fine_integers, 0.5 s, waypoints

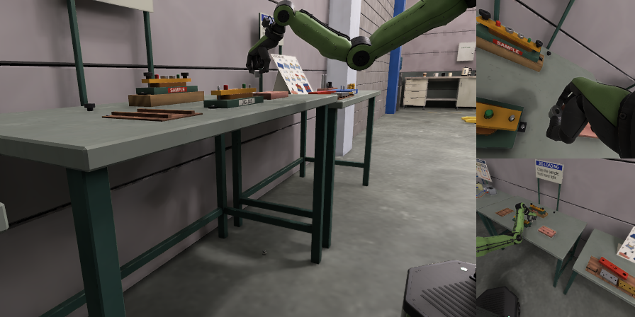R 595 -517 952, 3 0 -100, 43 -90 1, 12, tips 18 28 106, 17 65 108, 6 45 62, -10 43 56. Base. Camera 968 636 944, -24 -94 -24, -97 25 -2
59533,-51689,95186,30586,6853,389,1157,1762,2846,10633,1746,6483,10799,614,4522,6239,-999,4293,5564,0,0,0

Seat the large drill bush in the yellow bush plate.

69760,-40763,95006,28184,13733,754,0,1809,3369,10386,1860,5802,10536,616,4442,6291,-995,4216,5634,0,0,4
